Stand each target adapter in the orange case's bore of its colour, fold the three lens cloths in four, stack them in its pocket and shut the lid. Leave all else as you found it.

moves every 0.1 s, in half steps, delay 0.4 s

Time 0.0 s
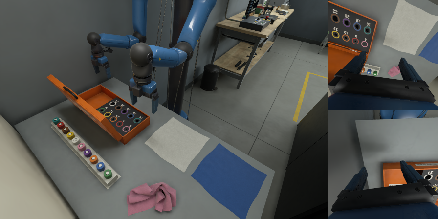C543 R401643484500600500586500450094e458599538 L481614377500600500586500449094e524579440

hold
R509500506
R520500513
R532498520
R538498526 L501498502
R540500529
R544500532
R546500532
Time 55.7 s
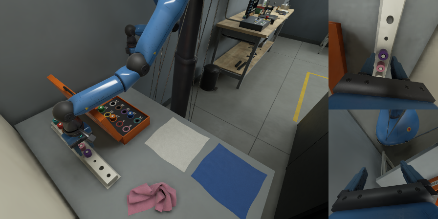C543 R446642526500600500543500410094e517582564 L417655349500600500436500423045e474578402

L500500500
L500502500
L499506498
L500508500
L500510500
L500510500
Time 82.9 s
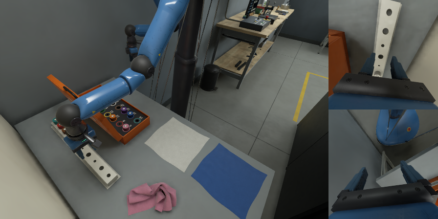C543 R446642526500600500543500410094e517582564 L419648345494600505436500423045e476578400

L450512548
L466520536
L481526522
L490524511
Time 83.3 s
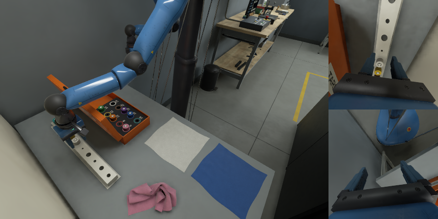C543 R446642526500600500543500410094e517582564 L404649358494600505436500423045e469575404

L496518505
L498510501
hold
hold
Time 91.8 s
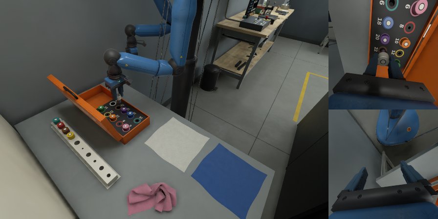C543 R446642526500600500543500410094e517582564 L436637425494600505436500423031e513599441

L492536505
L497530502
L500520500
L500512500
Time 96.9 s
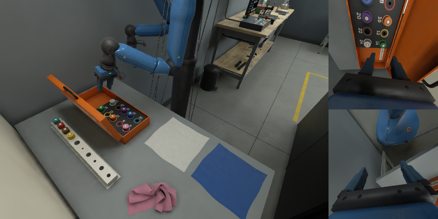C543 R446642526500600500543500410094e517582564 L425618414466594499438476425045e512599440

L487448430488500510500
L482454431490500506500
L473466432
L462480432505500497500
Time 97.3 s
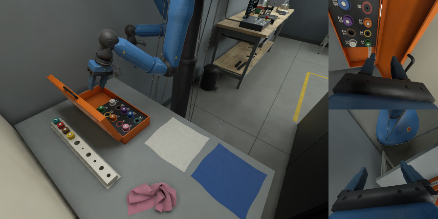C543 R446642526500600500543500410094e517582564 L422604397456589489441462429045e506598436

L456490433511498491500
L451496434512498490500
L451500437514500489500
L453504440516500488500
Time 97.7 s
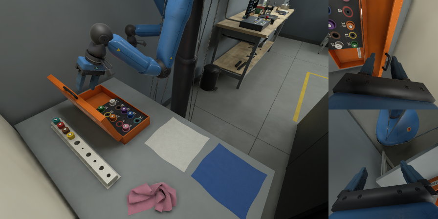C543 R447642526500600500543500410094e517582564 L415598382456589489440462429045e494595426

L456518452515500486500
L459538472516500485500
L461558487518500487500
L462570496518500487500
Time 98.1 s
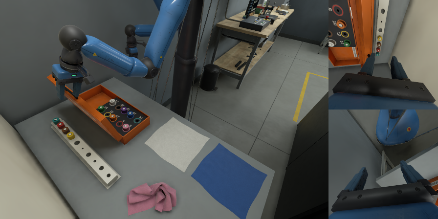C543 R446642526500600500543500410094e517582564 L405598369464593498438474426045e480586412

L463576502516500488500
L468578509511500491500
L472580515506498494500
L477582519
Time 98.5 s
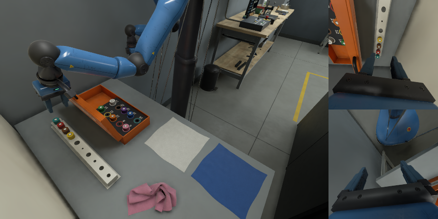C543 R446642526500600500543500410094e517582564 L396610365475596511436492424045e471578405

L482582521500500500500
L486584523
L492580521
L496576517
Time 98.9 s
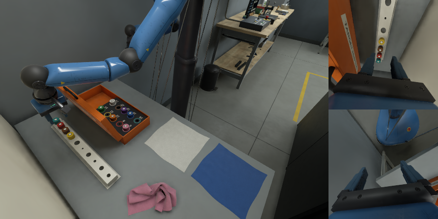C543 R446642526500600500543500410094e517582564 L390627367480597517436500423045e466574405

L499566513
L498552508
L499536503
L501522502
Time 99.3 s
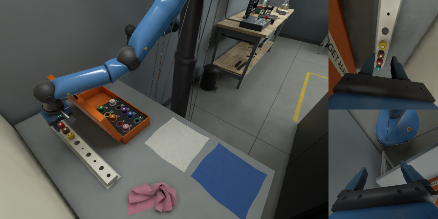C543 R446642526500600500543500410094e517582564 L388645372480597517436500423045e464573406

L500510500
L500502500
hold
hold
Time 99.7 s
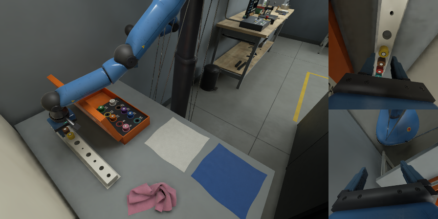C543 R446642526500600500543500410094e517582564 L388654373480597517436500423045e462570405

L500500500
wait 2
L501500502 B501500500
L504500507 B503502500
L505500508 B504503500
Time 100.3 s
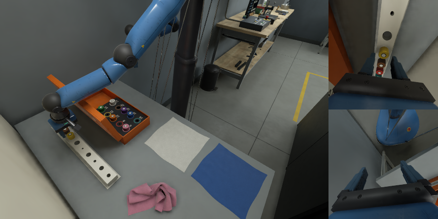C543 R446642526500600500543500410094e517582564 L388655373480597517436500423045e462570405

L504500507 B504503500
hold
hold
hold
hold
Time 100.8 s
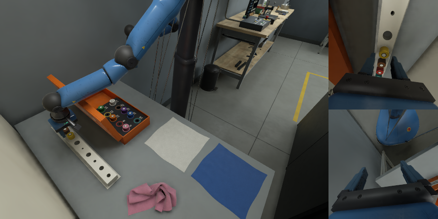C543 R446642525500600500543500410094e516582562 L388655373480597517436500423045e463573405

L501498502
L500502500
L499508498
L499510498
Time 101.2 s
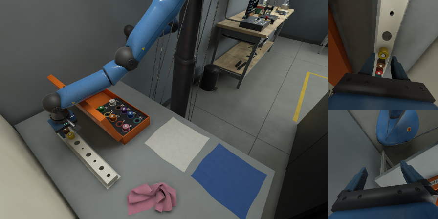C543 R445642525500600500543500410094e516582562 L388655373480597517436500423045e463573405

L500510500
L501510502
L502510503
L501510502
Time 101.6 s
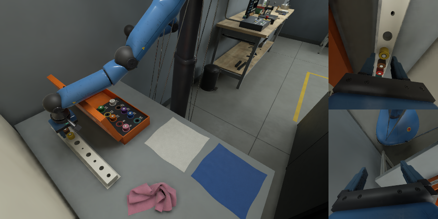C543 R445642525500600500543500410094e516582562 L388656373480597517436500423045e462572404

L500510500
L500510500
L500510500
L500508500
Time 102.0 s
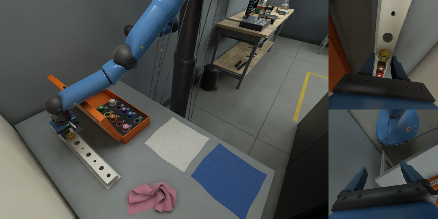C543 R445642525500600500543500410094e516582562 L388659373480597517436500423045e461571404

L501506502
hold
hold
L499498498500498500500
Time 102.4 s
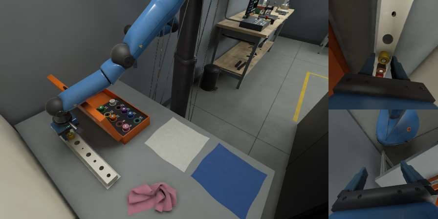C543 R445642525500600500543500410094e516582562 L388661373480597517436500423045e459569403

hold
L500500500500500500460
L500500500500500500460
L500500500500500500460
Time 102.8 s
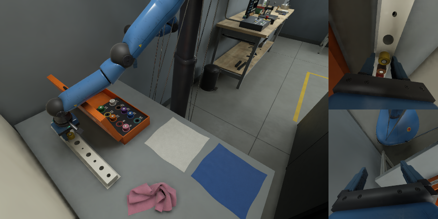C543 R445642525500600500543500410094e516582562 L388661373480597517436500423045e459569403

hold
L503498501500500500466
hold
L501500502
hold
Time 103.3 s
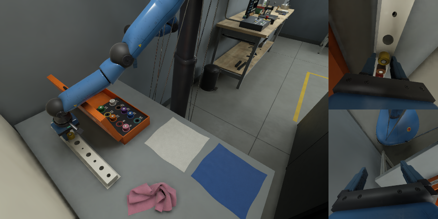C543 R445642525500600500543500410094e516582562 L388661373480597517436500423032e459568402

hold
hold
hold
L500492500
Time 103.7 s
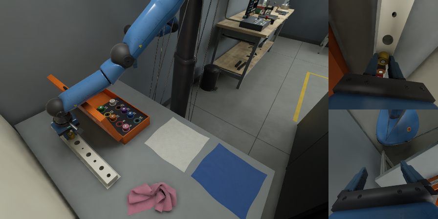C543 R445642525500600500543500410094e516582562 L388661373480597516436500423031e459569403

L500484500
L500470500
L503458501
L503442498
L503430493
L504420483
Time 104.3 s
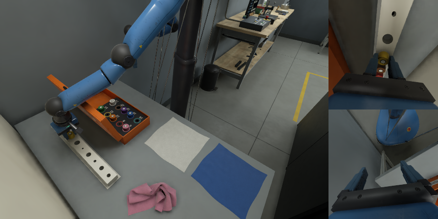C543 R445642525500600500543500410094e516582562 L388658373480597517436500423031e461572404

L507418477
L512416474500500500500
L516416473498502501500
L519416474
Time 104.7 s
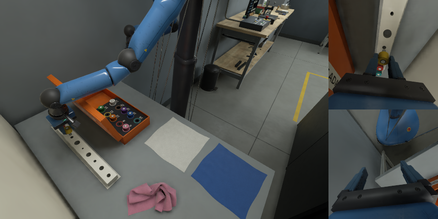C543 R445642525500600500543500410094e516582562 L388643371480597516436500423031e466576406

L521416477497500502500
L523418481493500504500
L525422484491500508500
L525424491484500512500
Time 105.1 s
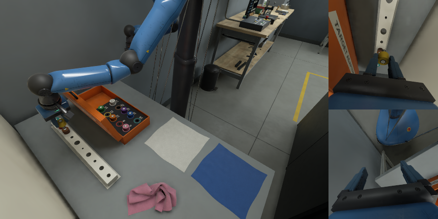C543 R445642525500600500543500410094e516582562 L392624365479597516436499423031e468576404

L527426497480500517500
L527426502478500518500
L530430507478500518500
L535450523479500516500
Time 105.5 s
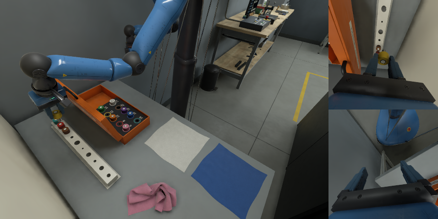C543 R445642525500600500543500410094e516582562 L397607362473596507436488424031e471579404

L541470538481500514500
L546486554484500512500
L548496564487500513500
L550502568486500511500
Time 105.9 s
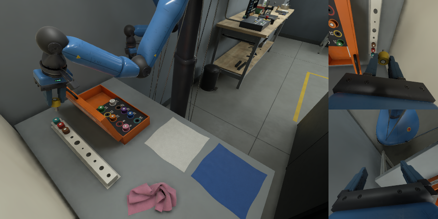C543 R445642525500600500543500410094e516582562 L403593363461592493439469427031e478585410

L551504570488502510500
L544516567
L535532563502500499500
L526552559512500490500
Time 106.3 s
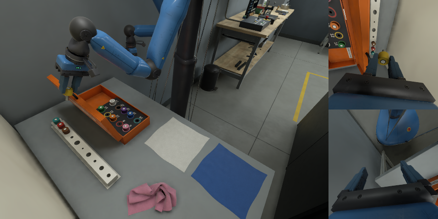C543 R445642525500600500543500410094e516582562 L413591375452586482443454431031e492594423

L516568556521500484500
L512576556523500481500
L512576556523500481500
L511574555523500481500
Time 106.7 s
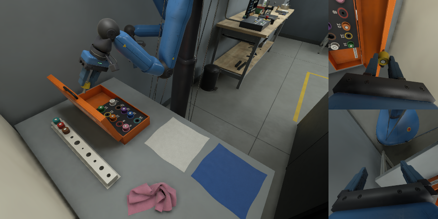C543 R446642525500600500543500410094e516582562 L423596390450584480444451433031e505598434

L508576550523500481500
L501580535523500483500
L493582519519500486500
L488580510516500488500
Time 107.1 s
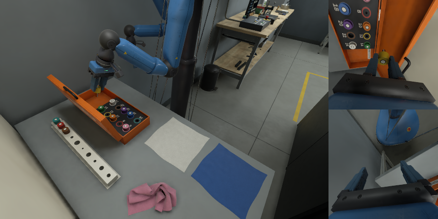C543 R445642525500600500543500410094e516582562 L425612402463593495439472426031e509599437

L487574506512500490500
L492566503507500493500
L497556502505500497500
L499542503
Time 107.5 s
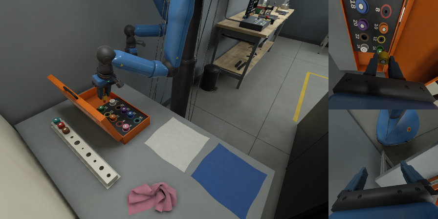C543 R446642525500600500543500410094e516582562 L425631409475596511436492423031e507598436

L501532502500500500500
L502522499
L502514499
L500506500
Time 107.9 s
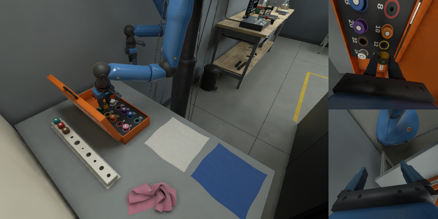C543 R445642525500600500543500410094e516582562 L423645410480597517436500423031e506598435

hold
hold
hold
hold
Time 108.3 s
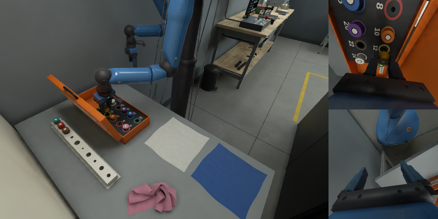C543 R445642525500600500543500410094e516582562 L424649410480597516436500423031e507598436

hold
L499500498
L499502498
hold
L502502499
L502504499
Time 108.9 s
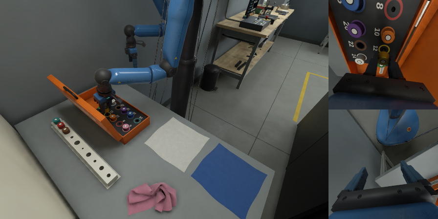C543 R445642525500600500543500410094e516582562 L423649410480597516436500423031e507598436

L500506500
L500506500
L500508500
L500510500
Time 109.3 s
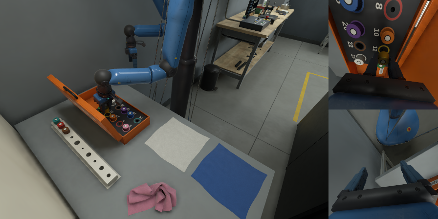C543 R445642525500600500543500410094e516582562 L423650410480597516436500423031e507598436

L500512500
L500510500
L500510500
L500510500
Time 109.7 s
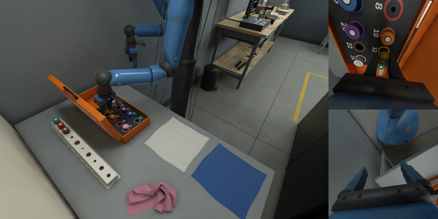C543 R446642525500600500543500410094e516582562 L423652410480597516436500423031e507598436

L500510500
L500510500
L500508500
L500504500
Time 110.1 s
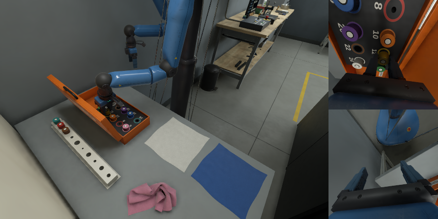C543 R445642525500600500543500410094e516582562 L423655410480597516436500423031e507598436

L500502500
hold
hold
L500500500500500500514
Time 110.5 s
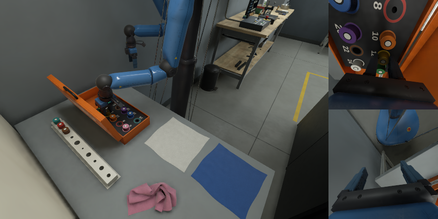C543 R445642525500600500543500410094e516582562 L423657410480597516436500423031e507598436

hold
hold
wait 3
L500498500
L502492499
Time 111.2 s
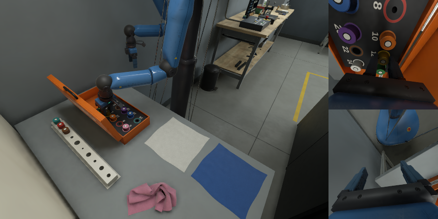C543 R445642525500600500543500410094e516582562 L423657410480597516436500423042e507598436

L502482499
L503468501
L507456500499500498500
L522454498496500493500
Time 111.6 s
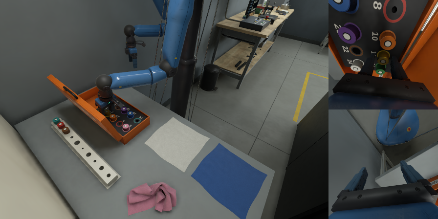C543 R445642525500600500543500410094e516582562 L423656410480597516436500423045e507598436

L538456497490500488500
L553462495488500484500
L561466495487500482500
L558472494487500482500
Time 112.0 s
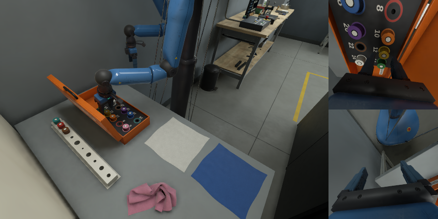C543 R445642525500600500543500410094e516582562 L426648409482597515436500423045e508598436

L551476494488500484500
L536484496493500488500
L521492499496500493500
L509496499
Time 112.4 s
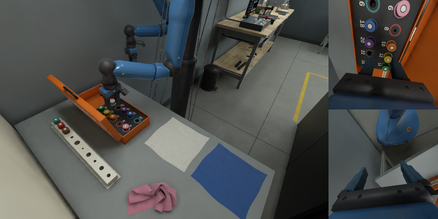C543 R446642525500600500543500410094e516582562 L439639408495600503436500423045e512599438

L502498499499500498500
hold
L500500500
hold
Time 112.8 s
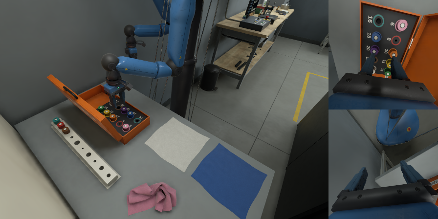C543 R445642525500600500543500410094e516582562 L444637408500600500436500423045e514599439

B500500506
B501499517
B501497529
B500496540
B500496550
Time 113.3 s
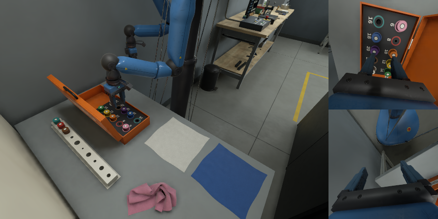C543 R445642525500600500543500410094e515582562 L444637408500600500436500423045e514599439

B501495559
B501494565
B501494571
B501494574
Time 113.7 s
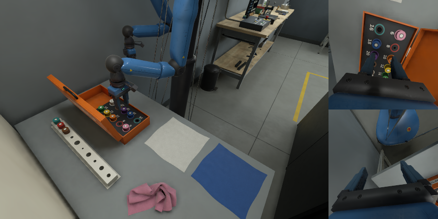C543 R442642519500600500552500414094e507582563 L452638402500600500445500417045e520599441

B501494576
B501494575
B501494573
B501494568
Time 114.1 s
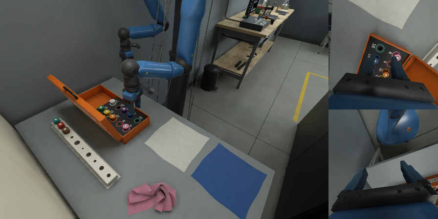C543 R438642506500600500568500427094e491582563 L472637394500600500463500407045e531599447

B501494563
B501495555
B501496546
B500497535
